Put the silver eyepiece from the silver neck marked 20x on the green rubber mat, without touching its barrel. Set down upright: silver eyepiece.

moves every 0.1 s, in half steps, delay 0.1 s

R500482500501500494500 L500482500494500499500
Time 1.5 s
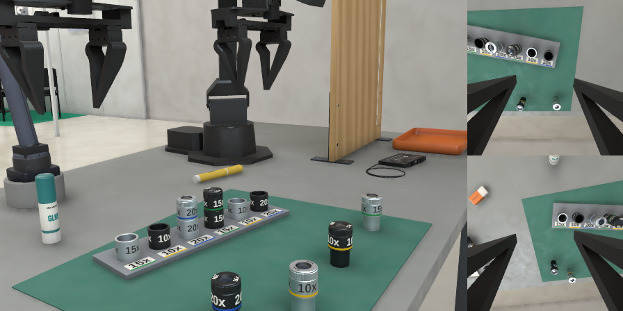C511 R456511386499600500563501578066 L510511435500600501563499578066

L492488493497508500500
L484494482498518501482
L470502468501530502500
L456508454501540502500
L444512445501546502500
L434514440500548503500
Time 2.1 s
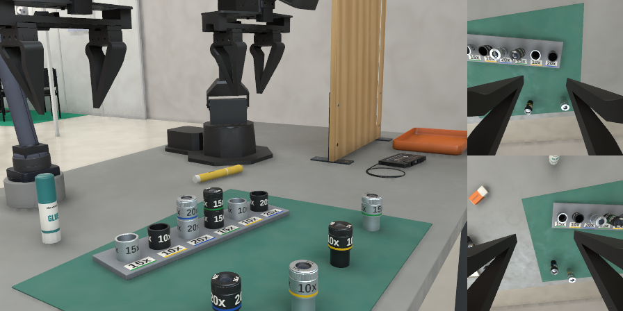C511 R456511386499600500563501578066 L506513431500600503575498567048

L432520437500550503500
L431524435501550504500
L435534437499550506500
L437542440498550504500
L446550448497550505500
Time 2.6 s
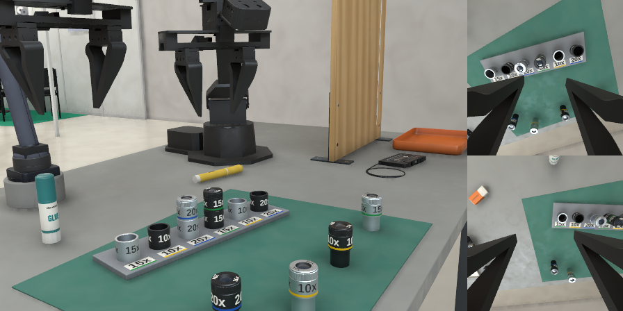C511 R456511386499600500563501578066 L495518420499600506591499541048

L455554456497548505500
L467554468497548505500
L478554479498548504500
L484544487498544504500
L490536490500538503500
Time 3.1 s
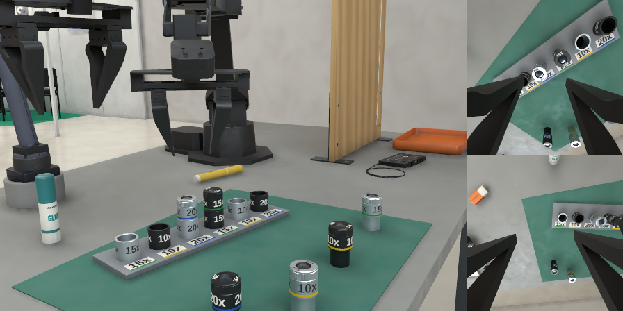C511 R456511386499600500563501578066 L487531413498600507600502505048

L493524495498526501500
hold
hold
hold
L498494497497502500500
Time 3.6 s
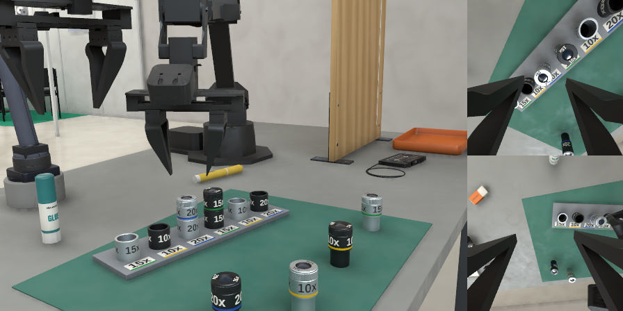C511 R456511386499600500563501578066 L486536412498600508600503491048

L495502491496502498500
L492512483495500497500
L492528483
L493540488498500497500
L495538491498500497500
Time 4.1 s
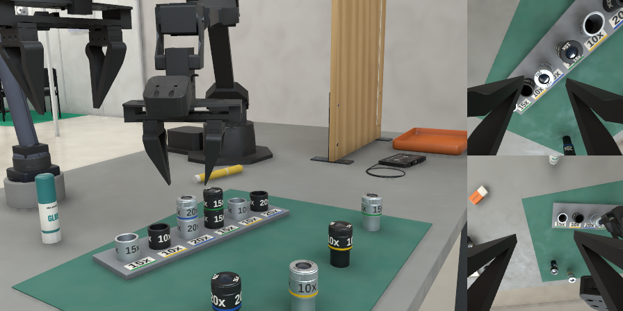C511 R456511386499600500563501578066 L485540410499600507600501491048

L498536497
L498522497
hold
hold
L499496498497500500473
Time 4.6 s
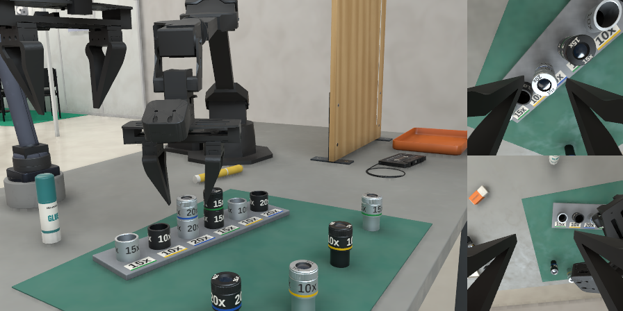C511 R456511386499600500563501578066 L485546410500600507600500491048

hold
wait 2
L499490498
hold
L499486498
L499468496494500499490
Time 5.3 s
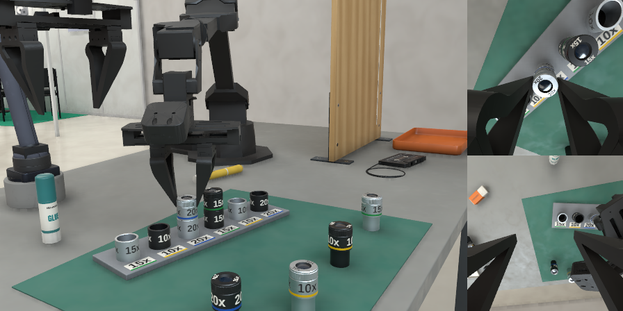C511 R456511386499600500563501578066 L485547410500600507600500491027

L498446491493500501500
L498422491490500500500
L498404491487500500500
L498398491486500501500
L498394491
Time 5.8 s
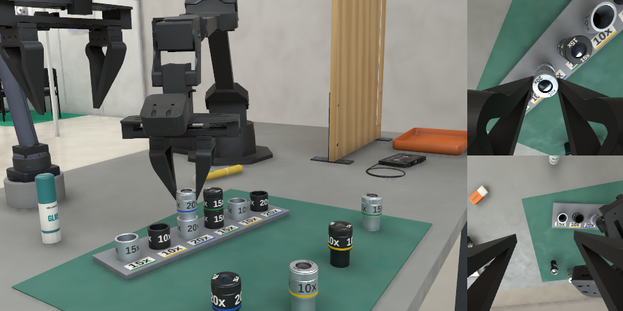C511 R456511386499600500563501578066 L485544410501600508600500491026

L498402491
hold
hold
hold
L522442495
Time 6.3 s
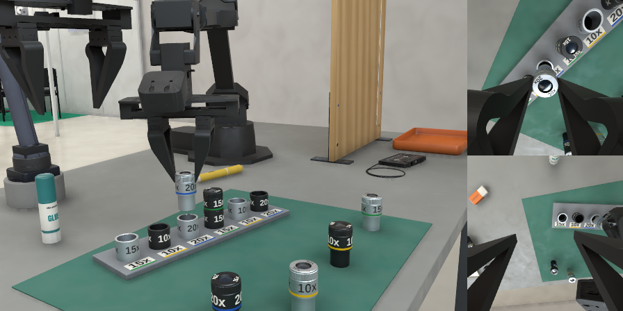C511 R456511386499600500563501578066 L485538410501600508600500491026

L549448497488502502500
L582448501
L603452505490500500500
L613458507490498500500
L615468506
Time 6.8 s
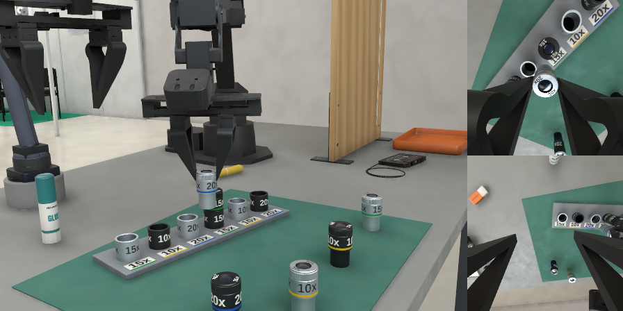C511 R456511386499600500563501578066 L496538410500600508599501490026

L605494506492498499500
L589518506494498499500
L562538504497498500500
L538550503499500498500
L518552501500500500500
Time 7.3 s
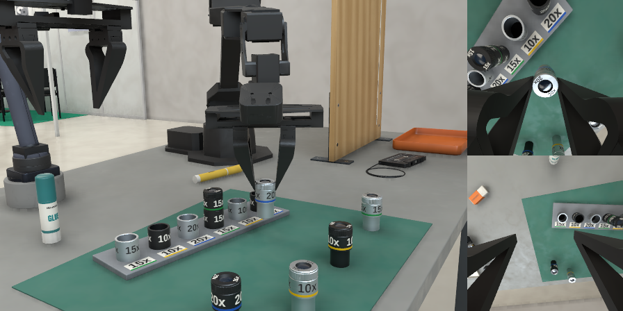C511 R456511386499600500563501578066 L513544412500600508600501491026

L510544500
hold
hold
hold
L503506500499500498521
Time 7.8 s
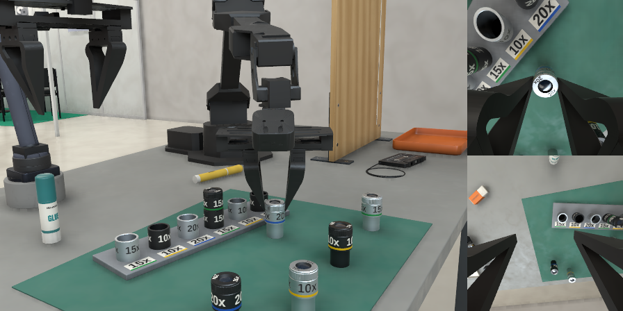C511 R456511386499600500563501578066 L515550412500600508600501491026

hold
hold
L503496498
hold
hold
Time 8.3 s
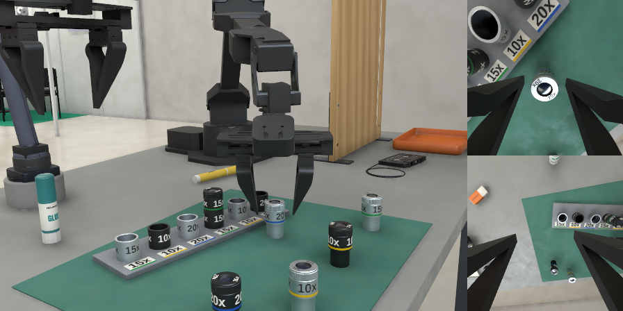C511 R456511386499600500563501578066 L515552413500600509600501490047

L503472495
L504438492493500501500
L504398489489500499518
L504362486486500498500
L504344489
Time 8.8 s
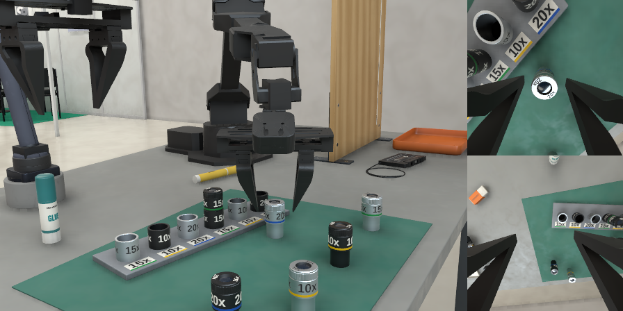C511 R456511386499600500563501578066 L515550413500599510600501490047

L503350490486500498500
L502378496489502499500
hold
hold
hold
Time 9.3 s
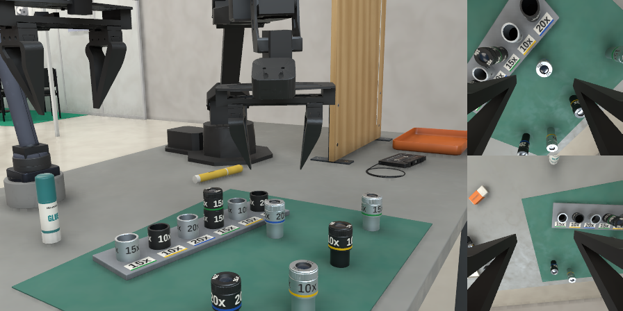C511 R456511386499600500563501578066 L515534412500600510599501490065

hold
hold
hold
hold
hold
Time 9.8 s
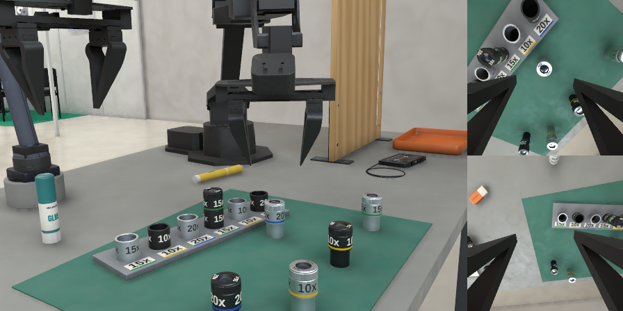C511 R456511386499600500563501578066 L515534412500599510599501490065

hold
hold
hold
hold
hold
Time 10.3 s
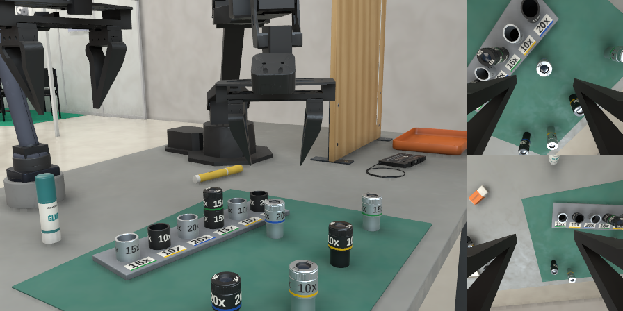C511 R456511386499600500563501578066 L515534412500600510599501490065

done
